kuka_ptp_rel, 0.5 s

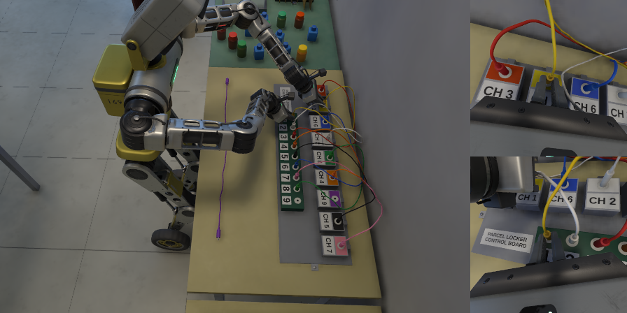R joints 80 -6 -114 75 39 -52 86, 513 143 51, 61 28 -74, 41 -91 0, 12. L joints 80 35 -110 76 42 -42 77, 641 229 51, 66 5 -75, 7 -100 0, 12. Torso joints 432. Base. Camera 381 -786 1205, -5 52 -85, 99 11 0

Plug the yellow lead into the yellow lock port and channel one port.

R: PTP_REL {A1 -0.07, A2 0.13, A3 0.04, A4 -0.05, A5 -0.12, A6 0.33, A7 -0.02}
R: GRIP(23.1)
L: PTP_REL {A1 0.03, A2 -0.06, A3 -0.02, A4 -0.20, A5 0.42, A6 0.13, A7 -0.33}
L: GRIP(23.1)
